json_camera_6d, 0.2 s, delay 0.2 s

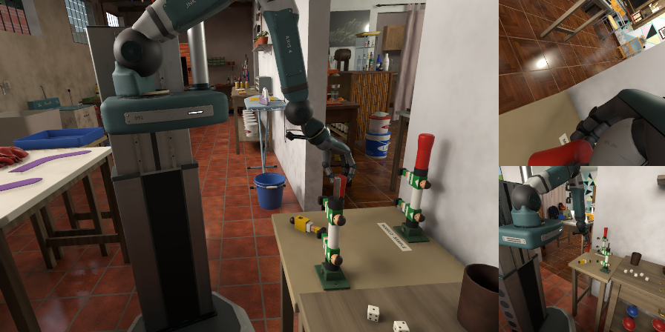R 263 38 828, 14 99 9, 93 -16 32, 25, tips 15 27 124, 22 66 125, 5 68 125. Base. Camera 467, -4 -94 -33
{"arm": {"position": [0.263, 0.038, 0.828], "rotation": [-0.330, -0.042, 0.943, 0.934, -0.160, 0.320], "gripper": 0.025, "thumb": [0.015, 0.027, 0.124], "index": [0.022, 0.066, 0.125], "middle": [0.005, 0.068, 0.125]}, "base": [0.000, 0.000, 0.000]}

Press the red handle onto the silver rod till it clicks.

{"arm": {"position": [0.242, -0.010, 0.750], "rotation": [-0.217, -0.062, 0.974, 0.970, -0.121, 0.209], "gripper": 0.011, "thumb": [0.021, 0.075, 0.098], "index": [0.020, 0.033, 0.109], "middle": [0.005, 0.048, 0.117]}, "base": [0.000, 0.000, 0.000]}
